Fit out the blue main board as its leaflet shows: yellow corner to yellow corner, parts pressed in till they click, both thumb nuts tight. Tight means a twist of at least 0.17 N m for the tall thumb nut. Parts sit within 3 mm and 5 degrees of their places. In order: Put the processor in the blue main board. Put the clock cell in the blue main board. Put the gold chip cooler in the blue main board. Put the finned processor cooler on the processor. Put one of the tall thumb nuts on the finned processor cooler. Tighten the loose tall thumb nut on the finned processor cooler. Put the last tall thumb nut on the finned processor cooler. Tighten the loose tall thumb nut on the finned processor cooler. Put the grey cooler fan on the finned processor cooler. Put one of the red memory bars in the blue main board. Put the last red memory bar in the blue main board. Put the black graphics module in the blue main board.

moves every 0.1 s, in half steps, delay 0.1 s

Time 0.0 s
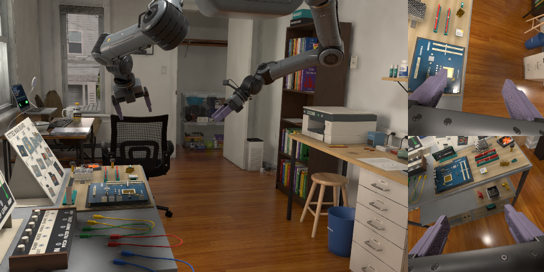C511 R514558661429568484487509599094e625483638 L441545593514580559595472516094e476477495

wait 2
R504504499498502498500
R510508499495506495500
R516512498491512493500e510494499
R522514497489516491500e514492500
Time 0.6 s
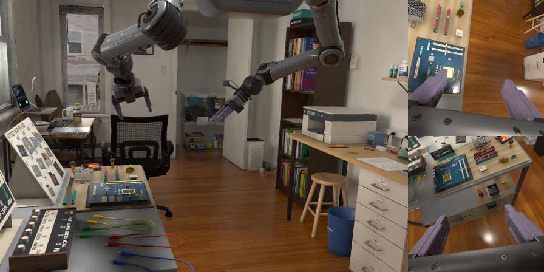C511 R516559660430570485492513599094e626483638 L441545593514580559595472516094e476477495

R530518496486520488500e518492498
R538524495482526486500e520490497
R543528492480530485500e522488495
R550528493479534481500e524486495
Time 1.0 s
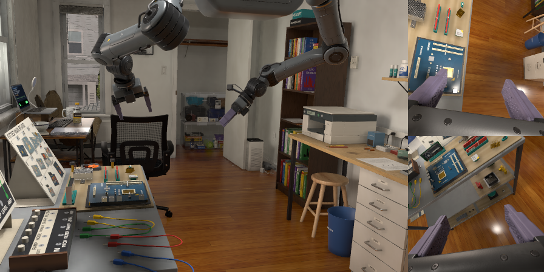C511 R523563660434575488509524597094e629481638 L441545593514580559595472516094e476477495

R555530491477540481500e526484495
R561532490475544481500e529482494
R569534487475548479500e529480494
R573532486475552477500e531478492
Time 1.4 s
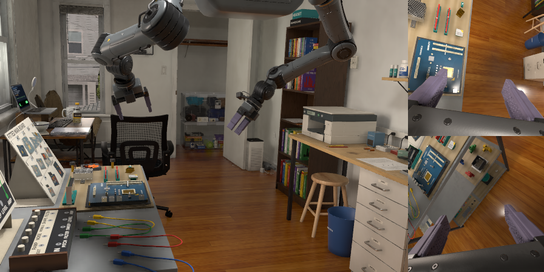C511 R535570657443582493543536583094e635478636 L441545593514580559595472516094e476477495

R579530483475558477500e533478492
R584530481475562479500e535476489
R588528480477564479500e535474489
R592526478479568479500e535472487
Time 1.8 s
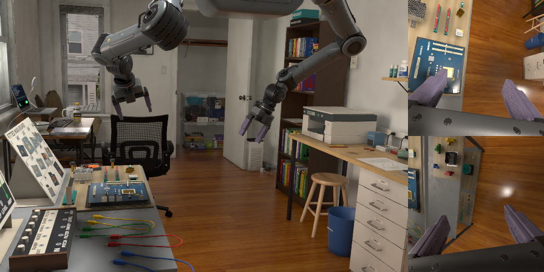C511 R554577654457590500580539547094e642472634 L441545593514580559595472516094e476477495

R596522477481570480500e534470485
R604520476483574480500e536466483
R610518475489576479500e534466483
R615514473493578479500e536464481
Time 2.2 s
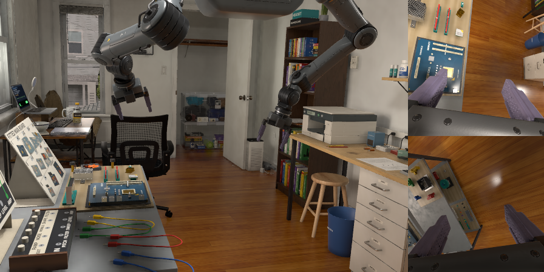C511 R576582649473596507596527492094e650466631 L441545593514580559595472516094e476477495

R621508472497578480500e536464479
R623502471501578480500e534462479
R625496469503578479500e530462480
R621490468508574481500e527462478
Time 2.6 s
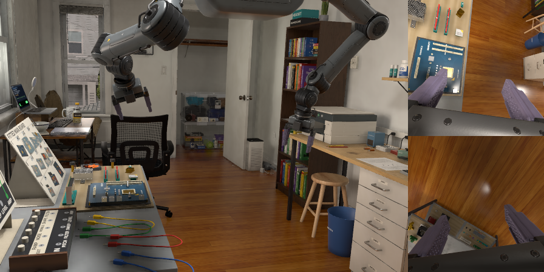C511 R603583642496599515577513437094e658458627 L441545593514580559595472516094e476477495

R619486466512570482500e525466476
R612480463514566484500e523464479
R602476464516560484500e522464481
R593474468516554484500e518470482
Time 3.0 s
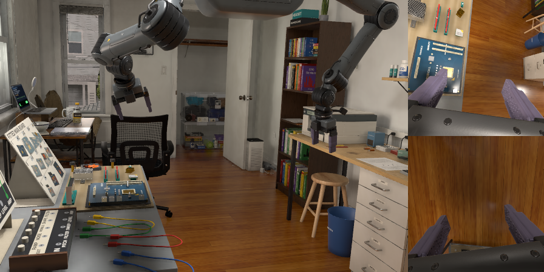C511 R631578634521595522531514406094e665447621 L441545593514580559595472516094e476477495

R582474467516548486500e514474484
R573474470515542488500
R559476476513534490500
R546480480511526492500
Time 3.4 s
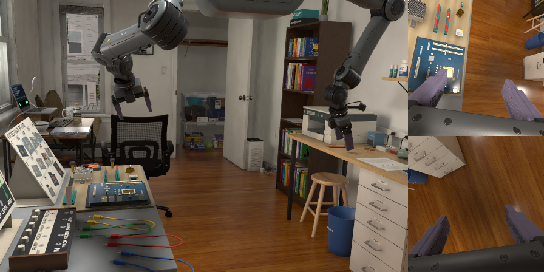C511 R646573628535591523503523403094e667443618 L441545593514580559595472516094e476477495

R532486484509520495500
R521490489505512495500
R510494497502506498500
hold
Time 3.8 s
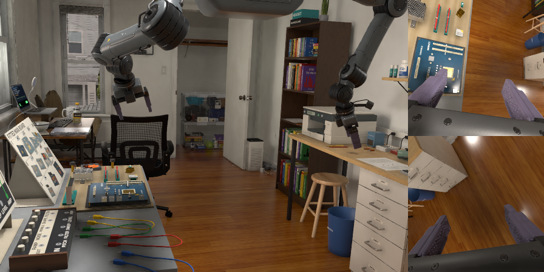C511 R653570625542588523492529405094e668440616 L441545593514580559595472516094e476477495

hold
hold
B500500501
B500500505
B500500511
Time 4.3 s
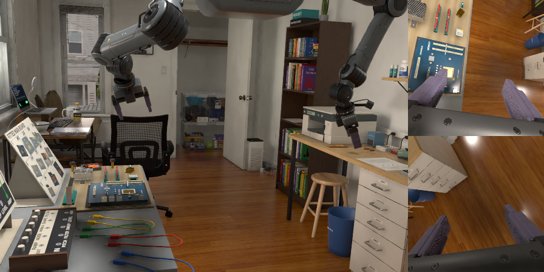C511 R652570626541588523492528404094e668440617 L440545593513580559594472517094e477477495

B500500516
B500500522
B500500527
B500500533
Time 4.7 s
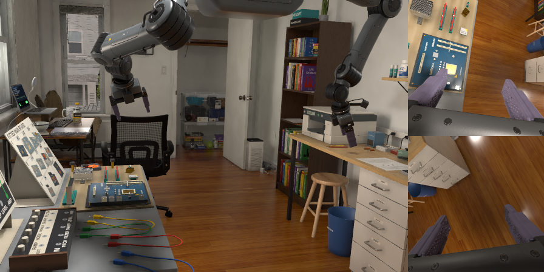C511 R648570634540588525498528404094e665440626 L439545587509580559593472523094e481477492

B500500538
B500500542
B500500547
B500500551
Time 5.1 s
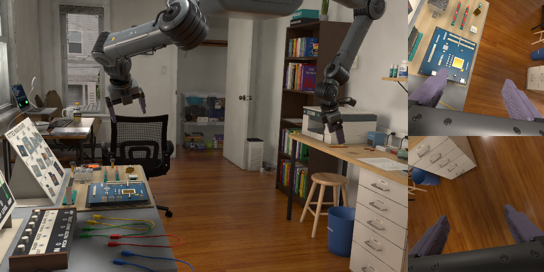C511 R640570646537588530509528405094e658440638 L437545576503580560590472533094e488477487

B500500556
B500500560
B500500564
B500500567
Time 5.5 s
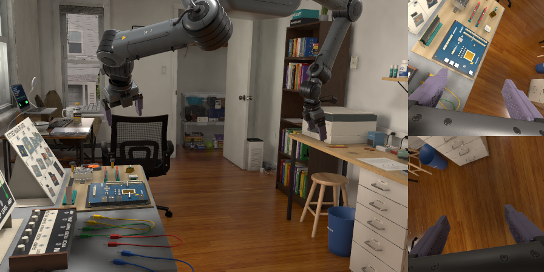C511 R624570664531588536526528408094e644440658 L437545559492580560583472549094e502477481

B500500570
B500500574
B500500576
B500500578
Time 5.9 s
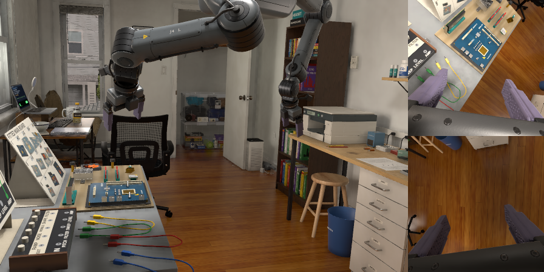C511 R600570682522588542545528416094e622440680 L441545538479580556570472566094e521477476

B500500580
B500500582
B500500582
B500500583
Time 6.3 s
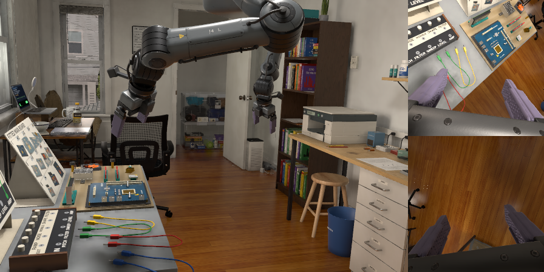C511 R565570696510588546567528432094e582440702 L452545514464580548549472583094e549477477

B500500584
B500500584
B500500584
B500500583
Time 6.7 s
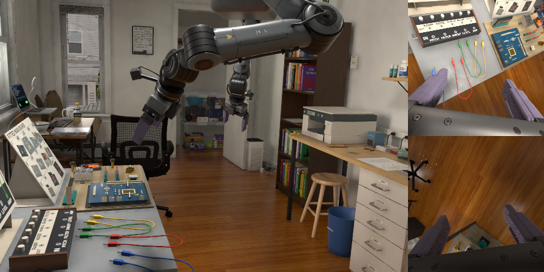C511 R530570700497588547583528451094e545440710 L468545495453580537526472592094e572477485

B500500582
B500500581
B500500578
B500500576
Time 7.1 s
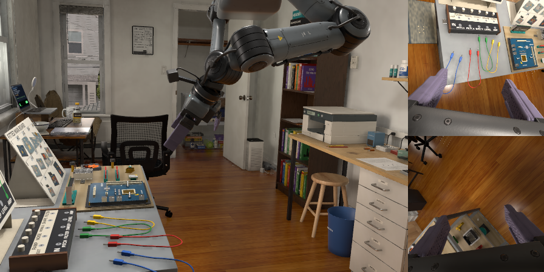C511 R500570696487588545591528471094e517440710 L485545482446580526505472596094e586477494

B500500574
B500500572
B500500568
B500500565
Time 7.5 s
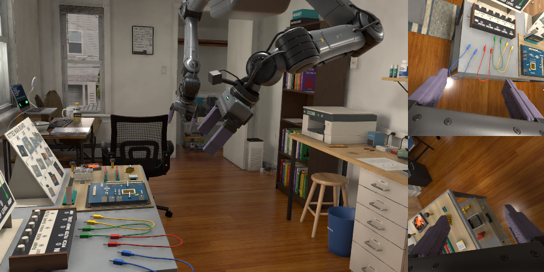C511 R468570684476588541596528495094e477440700 L508545473441580512480472594094e604477512

B500500561
B500500557
B500500553
B500500548
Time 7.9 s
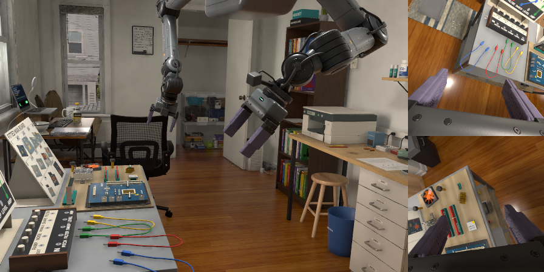C511 R450570673470588537595528510094e459440691 L523545471440580502466472590094e611477523

B500500544
B500500538
B500500533
B500500528
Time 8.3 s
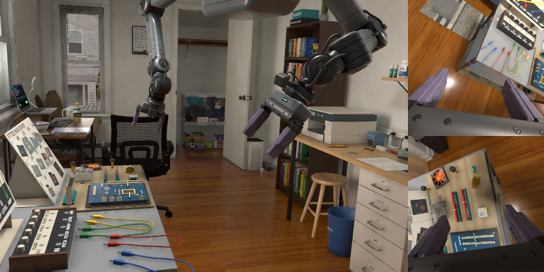C511 R437570661466588532593528522094e442440680 L535545470440580494454472584094e616477534

B500500523
B500500518
B500500513
B500500507
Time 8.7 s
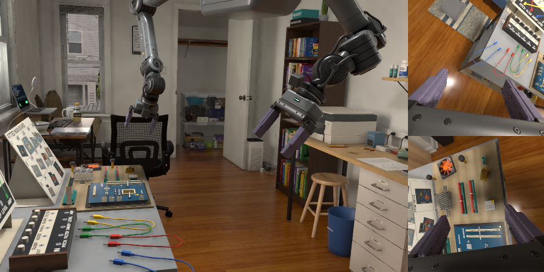C511 R431570655463588530592528528094e434440673 L541545470441580490449472581094e618477540

hold
hold
hold
R500506500 L500506500
R500516500e500516500 L500516500e500516500
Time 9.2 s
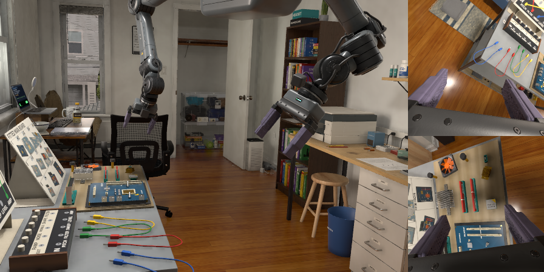C511 R430571654463588530591528529094e433440672 L542546471441580490448472581094e618477541

R500528500e500528502 L500526500e502530500
R500536500e500536502 L500536500e502540500
R500544500e500544498 L500546500e498542500
R500552500e499550496 L500552500e496544501
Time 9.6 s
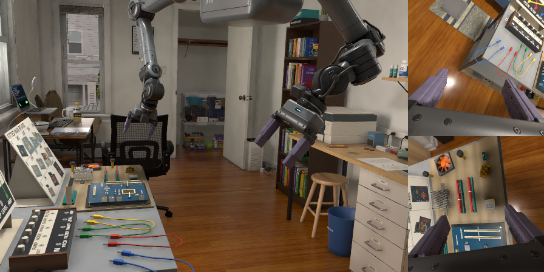C511 R430577654463588530591528529094e433446672 L542552471441580490448472581094e618483541

R500546500e500546498 L500546500e498542500
R500540500e500540500 L500540500e500540500
R500538500e500538500 L500540500e500540500
R500540500e500540500 L500540500e500540500
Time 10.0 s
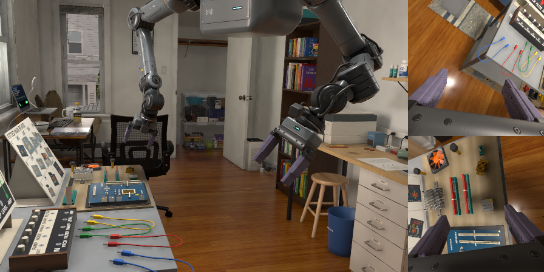C511 R430588654463588530591528529094e433456671 L542563471441580490448472581094e618492541

R500542500e500540500 L500540500e500540500
R500542500e500542500 L500542500e500540500
R500540500e500540500 L500542500e500540500
R500536500e500536502 L500536500e500540500
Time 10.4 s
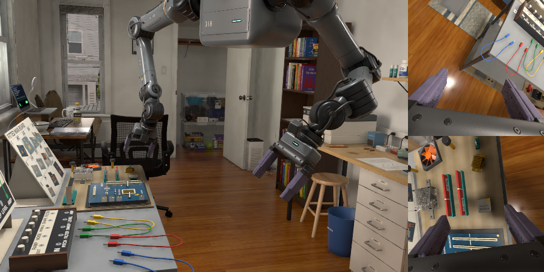C511 R430597654463588530591528529094e433465671 L542572471441580490448472581094e618501541

R500538500e500538500 L500538500e500540500
R500540500e500540500 L500540500e500540500
R500538500e500538500 L500538500e502540500
R500540500e500542500 L500540500e500542500
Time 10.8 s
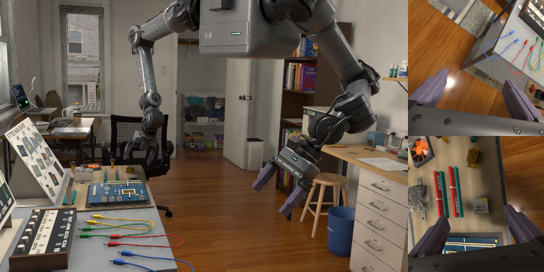C511 R430606654463588530591528529094e433474671 L542581471441580490448472581094e618510541

R500540500e500540500 L500540500e500542500
R500532500e503534504 L500532500e504538499
R500520500e503522506 L500520500e504528499
hold
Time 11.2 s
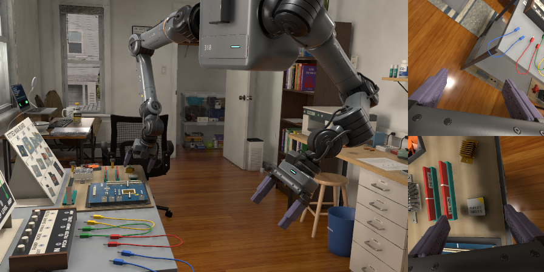C511 R430613654463588530591529529094e433482672 L542588471441580490448472581094e618519541

hold
hold
hold
hold
R496506503493500491460
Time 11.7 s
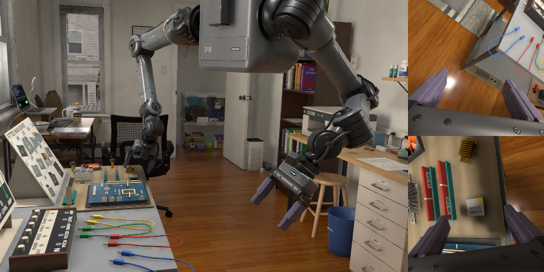C511 R430614654463588530591528529094e433483672 L542589471441580490448472581094e618521541

R493512505485500482500
R487514508481500476500
R489514508478500473500
R491514509476498471500
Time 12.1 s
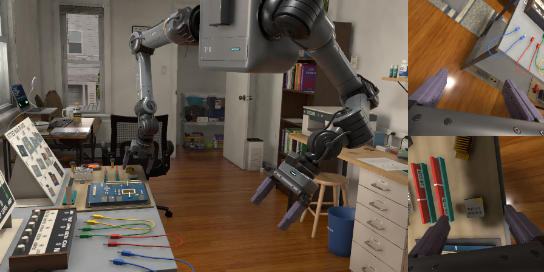C511 R429616655474594521594520527094e433479673 L542589471441580490448472581094e618521541

R489516508476498471500
R491518507480500474500
R493520505483500478500
R496520503490500487500
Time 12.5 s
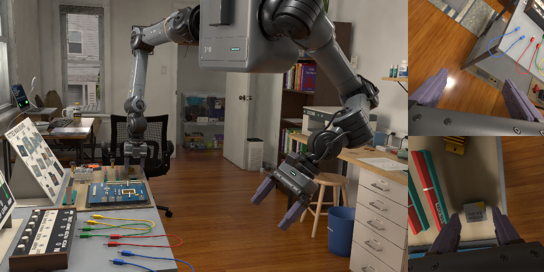C511 R427620657494600505597504525054e433477674 L542589471441580490448472581094e618521541

R498516500
R502512498
R500506500500500500500
hold
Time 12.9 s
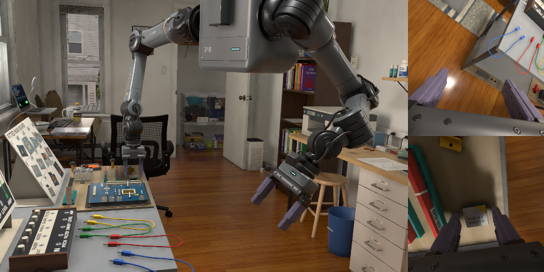C511 R426623657500600500597500525054e433480673 L542589471441580490448472581094e618521541

hold
hold
hold
R500498500
R500498500498500500500
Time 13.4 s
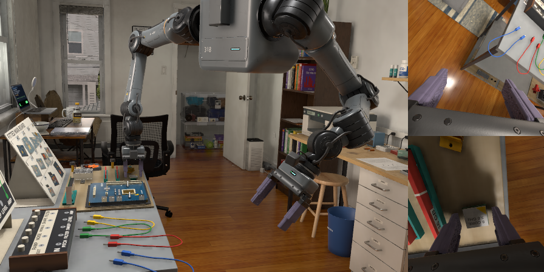C511 R426623657500600500597500525054e433480673 L542589471441580490448472581094e618521541

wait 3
R500500500500500500460
R500500502500500500460
R500500500500500500460
hold
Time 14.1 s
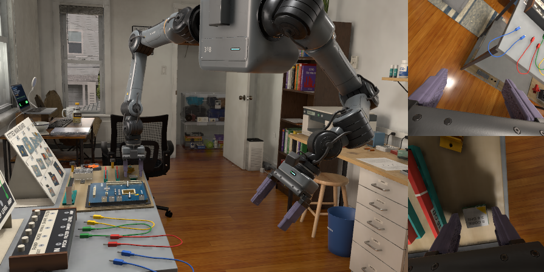C511 R426623657500600499597500525054e433479673 L542589471441580490448472581094e618521541

hold
R500500500500500500460
R500500500500500500490
R500500500500500500490
R500500500500500500490
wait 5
R501476496500504500500
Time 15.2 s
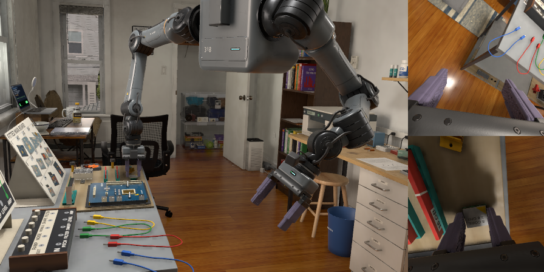C511 R426623657500600499597500525039e433479673 L542589471441580490448472581094e618521541

R502452484500514500500
R504450457500536500471
R505468449500542498500
R504488469500522498500
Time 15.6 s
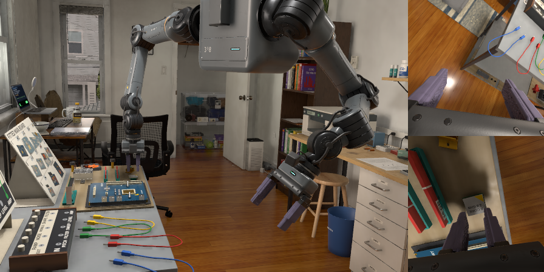C511 R427615652500600500599501511029e434473675 L542589471441580490448472581094e618521541

hold
hold
R500500500
R500500500500500500540
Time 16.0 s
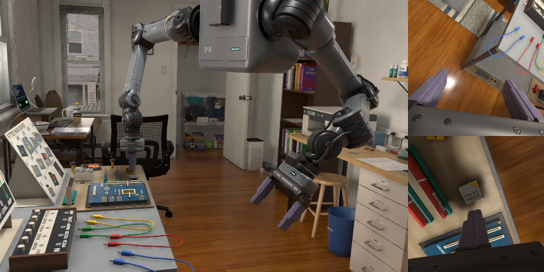C511 R427613649500600500600500502000e434473675 L542589471441580490448472581094e618521541

R500500500500500500540
R500500500500500500540
R500500500500500500540
R500500500500500500540
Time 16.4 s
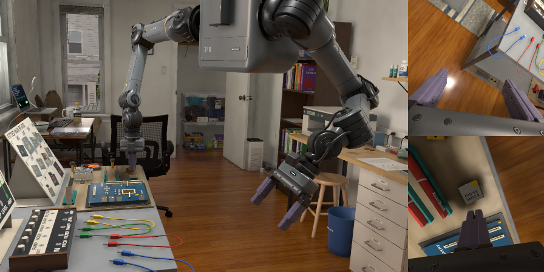C511 R427613649500600500600500502009e434473675 L542589471441580490448472581094e618521541

R500500500500500500531
hold
hold
R499504506500494500500
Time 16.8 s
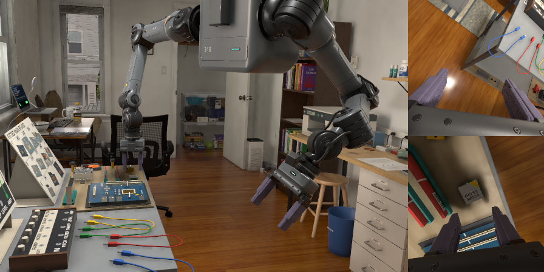C511 R427613648500600500600500502054e434473675 L542589471441580490448472581094e618521541

R499516522500482500500
R497528535500474500500
R497534535500470500500
R496534529500474502500
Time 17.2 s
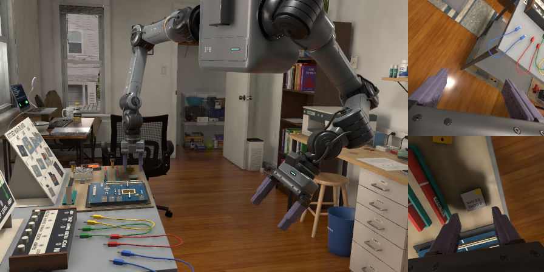C511 R427617653500600500599500513054e434475674 L542589471441580490448472581094e618521541

R498526516500486500500
R501516506
R500510500
hold
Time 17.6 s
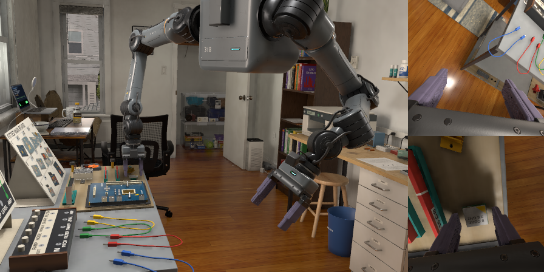C511 R426623657501600500597500526054e433479673 L542589471441580490448472581094e618521541

hold
hold
R498500500500500502460
R498500500500500502460
R500500500500500500460
